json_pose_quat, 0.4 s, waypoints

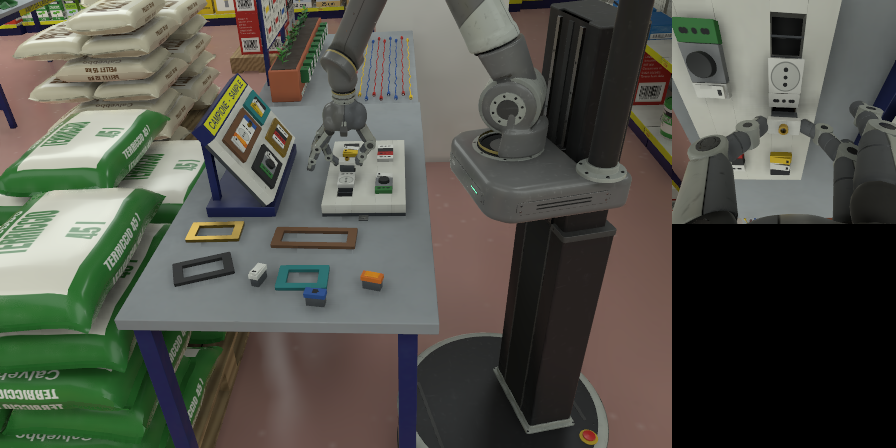R 359 -322 79, -1 -12 -99, 97 -25 2, 39, tips 0 -33 175, 30 94 176, 0 29 177, -30 95 176. Base. Camera 567 1040 773, -10 -83 -55, -98 16 -7
{"arm": {"position": [0.359, -0.322, 0.079], "rotation": [0.045, 0.791, 0.609, -0.039], "gripper": 0.039, "thumb": [0.000, -0.033, 0.175], "index": [0.030, 0.094, 0.176], "middle": [0.000, 0.029, 0.177], "ring": [-0.030, 0.095, 0.176]}, "base": [0.000, 0.000, 0.000]}

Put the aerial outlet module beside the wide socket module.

{"arm": {"position": [0.360, -0.318, 0.075], "rotation": [0.044, 0.788, 0.613, -0.037], "gripper": 0.024, "thumb": [0.000, -0.018, 0.171], "index": [0.030, 0.094, 0.177], "middle": [0.000, 0.007, 0.170]}}
